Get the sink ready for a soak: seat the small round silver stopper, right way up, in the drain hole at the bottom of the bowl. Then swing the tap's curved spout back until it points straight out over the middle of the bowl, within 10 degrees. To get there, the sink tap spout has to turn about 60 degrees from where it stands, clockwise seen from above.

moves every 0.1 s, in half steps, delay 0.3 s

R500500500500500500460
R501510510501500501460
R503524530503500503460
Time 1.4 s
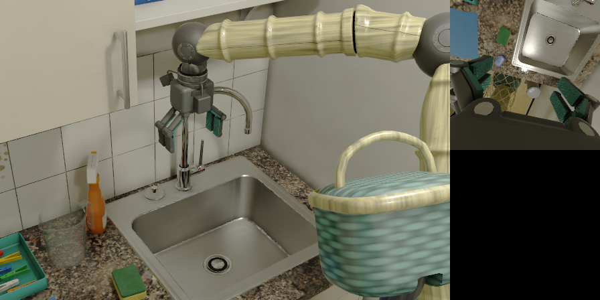C534 R492674526501600499582500557112e602593483

R506544554506500503460
R507558572507500505471
R502566579508500506500e497534538
R500570579510500507500e496536539
R494570579512500508500e490534536
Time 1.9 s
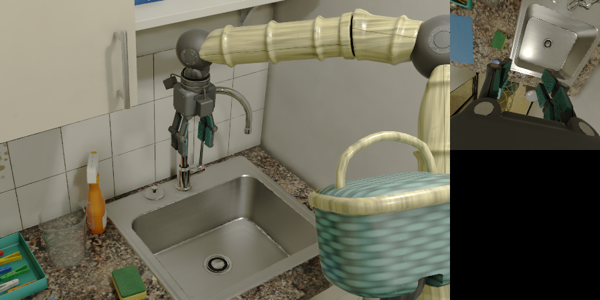C534 R493683536498600503582500557047e602596488

R490570577512500508500
R486574576510500507500
R481576574510500507500
R476576571512500508500e470542536
R473574568512500508500
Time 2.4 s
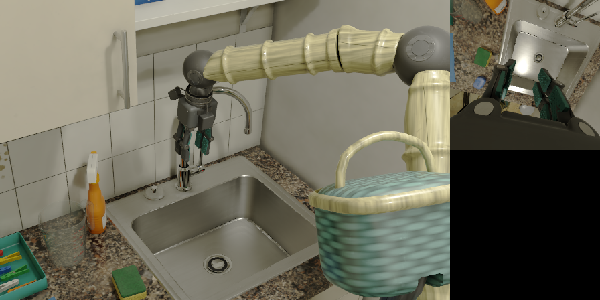C534 R491703558492599511582500557046e598607498

R468576565511500509500
R463576564512500510500
R459576562514500509500e455550531
R458576561512500508500
R458578561511500509500
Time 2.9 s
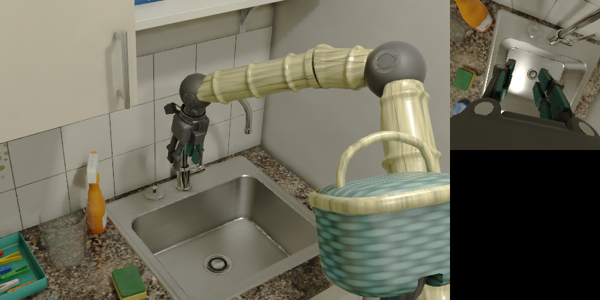C534 R485722575486597519582500558046e590616506

R458578561511500509500
R458576561512500508500
R458576561512500508500e451566523
R464564549511500509500e462560521
R474548537508500506500e471544513
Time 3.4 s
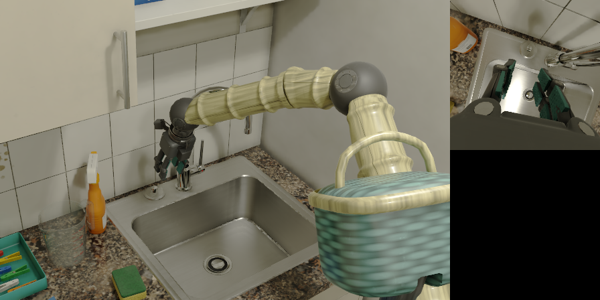C534 R473746593479593530582500558046e573635516

R483526523507500505500
R488512511
R494506503
R497502500
hold
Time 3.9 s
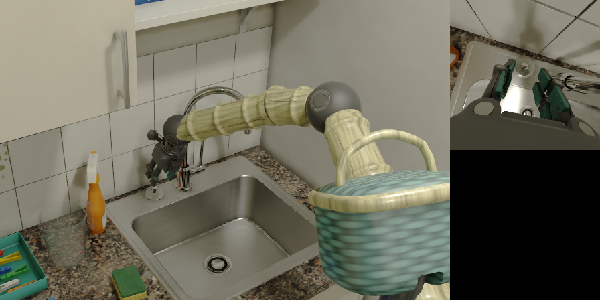C534 R467757603475590535582500558046e566647519

hold
hold
hold
R499502501
R494516508
R488534516
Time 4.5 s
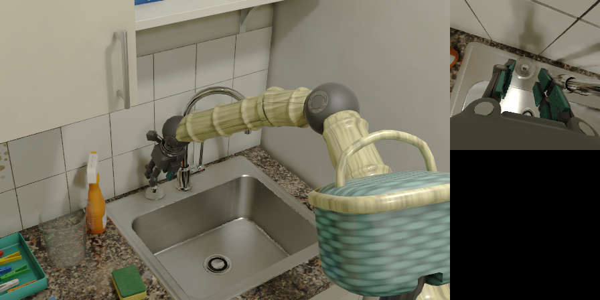C534 R466758603475590535582500558046e566647519

R482548525
R481552526
R485542522
R489528515
R493516507
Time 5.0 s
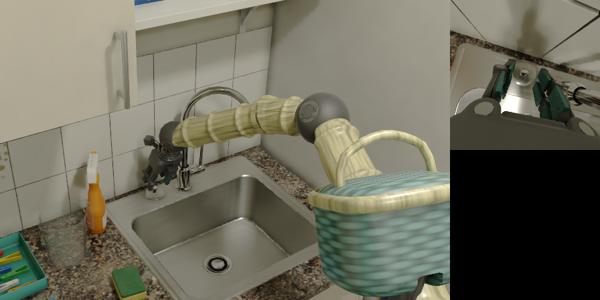C534 R464766607475590535582500558046e562654521

R494508503
R497502503
hold
hold
hold
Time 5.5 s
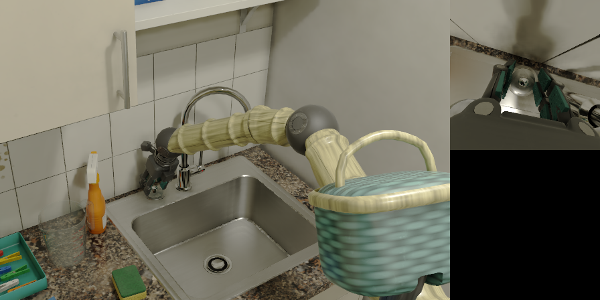C534 R461772610475590535582500558046e558662522

hold
R500500497500500500460
R501500499500500500460
R500498500500500500460
R500498500500500500472
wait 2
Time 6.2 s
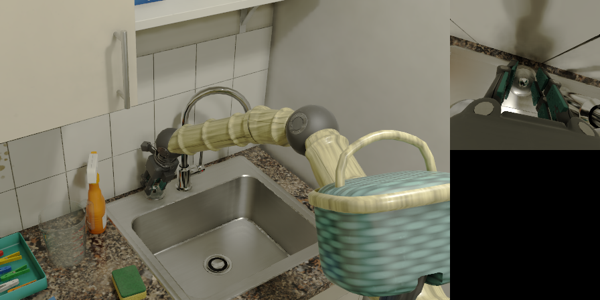C534 R461772610475590535582500558019e558662522

R500494497
R509476492e516480499
R523458484500498500500e534458499
R551458470500494500500e558440498
R577474454500490500500e581434499
R589496446500486500500
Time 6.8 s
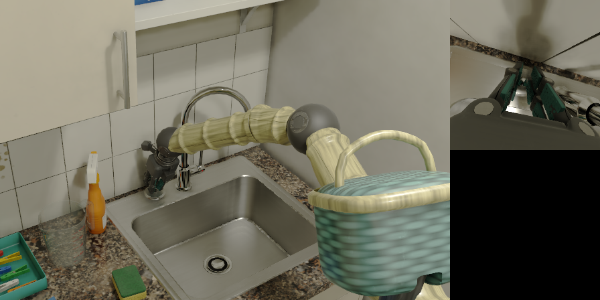C534 R462770610475590536582500558019e560660522

R591514446499484499500
R587532447499486499500
R583544448499488499500e566482501
R576558452499488499500e552500506
R568574459497490500500e528508507
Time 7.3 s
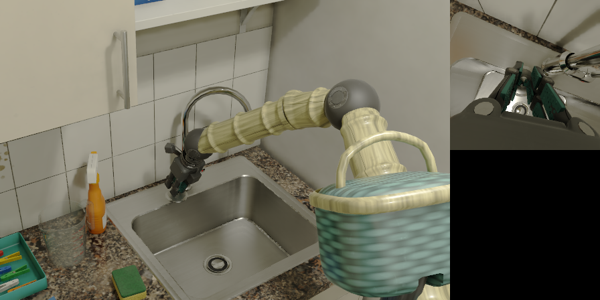C534 R484766597470589533575500567019e582642521

R557586467497492500500e504516507
R546592471499494499500e483522508
R545594472501496499500e460520504
R544590473500496500500e439516499
R533570480500496500500e432512494
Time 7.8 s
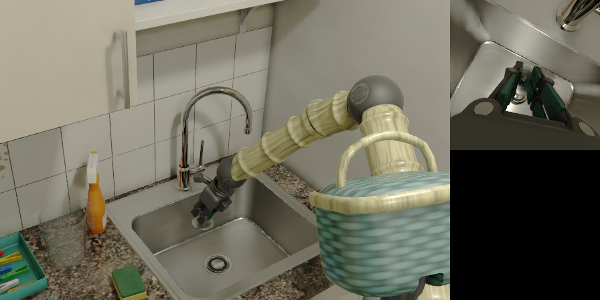C534 R503786586468590530568501573019e587645522

R522550485
R513528491500498497500e454504491
R506512495e493506501
R507504496500500500500
hold
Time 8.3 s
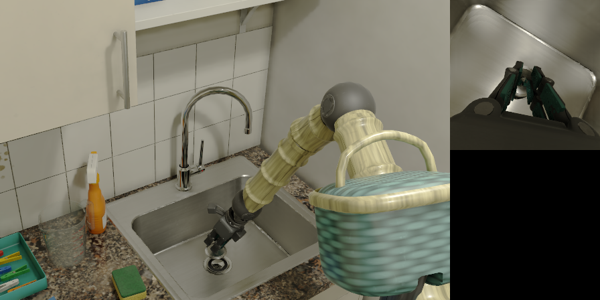C534 R512805581466590529565500576019e570647520

hold
R496498498
R500498500
hold
R500500500
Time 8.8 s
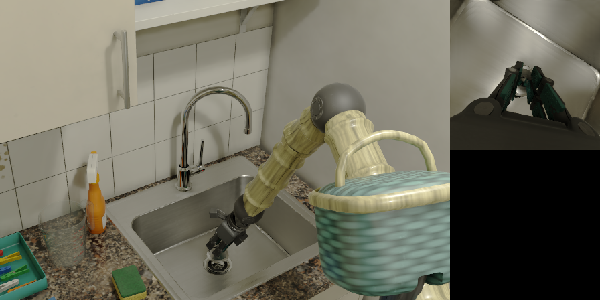C534 R512806580467590529565500576019e569647520

hold
hold
hold
R500518497
R502536496
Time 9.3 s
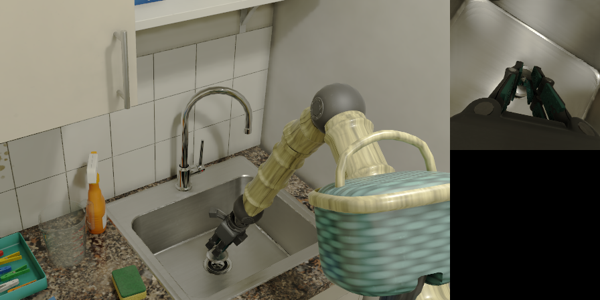C534 R512806580467590529565500576019e570648520

R502542496
R500536497
R501532499e465526497
R500528500e472526499
R501536499e473530500
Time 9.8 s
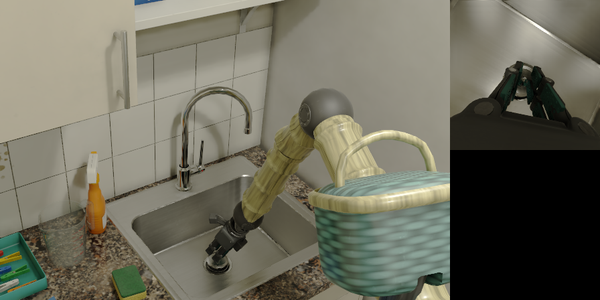C534 R513814579467590528565500576019e560653520

R501546499e477532502
R501542499e480530502
Re475528499
hold
hold
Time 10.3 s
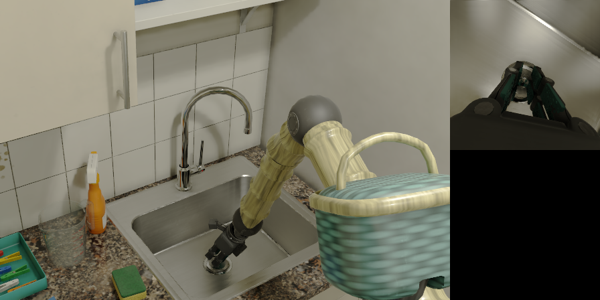C534 R513816579467590529565499576019e558655520

R501528499
R501516499
R501506499
R501500499
R501498499
